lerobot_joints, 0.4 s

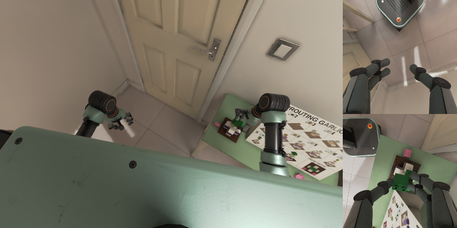R joints 3 16 106 21 -105 5, 438 -290 911, 5 8 -100, 100 0 5, 30, tips 0 -21 145, 12 30 147, -12 21 147. L joints -18 25 124 24 -103 -34, 318 309 907, 0 0 -100, -67 74 0, 42, tips 0 30 146, 12 -29 147, -12 -28 146. Torso joints 831. Base. Camera 113 12 1571, 43 8 -90, 19 -98 0
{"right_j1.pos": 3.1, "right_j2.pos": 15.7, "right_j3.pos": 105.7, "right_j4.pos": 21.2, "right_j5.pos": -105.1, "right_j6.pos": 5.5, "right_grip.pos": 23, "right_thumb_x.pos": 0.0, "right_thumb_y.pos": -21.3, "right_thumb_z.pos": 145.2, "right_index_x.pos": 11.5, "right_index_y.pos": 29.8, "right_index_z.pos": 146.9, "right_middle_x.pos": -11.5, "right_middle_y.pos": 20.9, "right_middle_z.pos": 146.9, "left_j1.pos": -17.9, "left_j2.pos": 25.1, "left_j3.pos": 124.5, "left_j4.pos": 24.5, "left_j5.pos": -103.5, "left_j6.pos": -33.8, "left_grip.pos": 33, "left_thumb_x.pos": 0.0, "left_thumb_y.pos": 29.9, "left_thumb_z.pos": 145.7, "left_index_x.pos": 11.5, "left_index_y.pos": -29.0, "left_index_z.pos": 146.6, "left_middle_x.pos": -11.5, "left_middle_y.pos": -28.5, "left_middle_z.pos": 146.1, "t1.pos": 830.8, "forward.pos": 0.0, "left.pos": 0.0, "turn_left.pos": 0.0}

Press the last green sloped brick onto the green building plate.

{"right_j1.pos": 8.4, "right_j2.pos": 13.1, "right_j3.pos": 97.5, "right_j4.pos": 18.3, "right_j5.pos": -102.1, "right_j6.pos": 9.1, "right_grip.pos": 12, "right_thumb_x.pos": 0.0, "right_thumb_y.pos": -13.2, "right_thumb_z.pos": 142.5, "right_index_x.pos": 11.5, "right_index_y.pos": 29.8, "right_index_z.pos": 147.0, "right_middle_x.pos": -11.5, "right_middle_y.pos": 6.6, "right_middle_z.pos": 142.2, "left_j1.pos": -18.0, "left_j2.pos": 25.2, "left_j3.pos": 124.6, "left_j4.pos": 24.5, "left_j5.pos": -103.4, "left_j6.pos": -33.7, "left_grip.pos": 33, "left_thumb_x.pos": 0.0, "left_thumb_y.pos": 29.3, "left_thumb_z.pos": 145.8, "left_index_x.pos": 11.5, "left_index_y.pos": -29.4, "left_index_z.pos": 146.6, "left_middle_x.pos": -11.5, "left_middle_y.pos": -28.6, "left_middle_z.pos": 146.0, "t1.pos": 830.8, "forward.pos": -0.1, "left.pos": -0.1, "turn_left.pos": 0.0}
